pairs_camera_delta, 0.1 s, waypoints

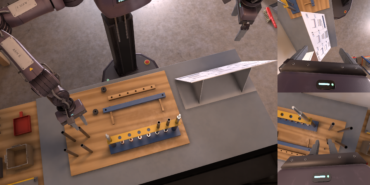R -252 140 1005, 22 63 75, -84 51 -18, 30. L 380 -261 899, 3 38 92, 6 -92 38, 110. Base. Camera 1216, -3 -39 -92

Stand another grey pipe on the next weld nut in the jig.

R: position x=-19 y=+12 z=+18 rotation rx=+0.0 ry=-0.2 rz=+0.3 | L: position x=+1 y=+0 z=+0 | base forward=+0 left=+0 turn_left=+0.0
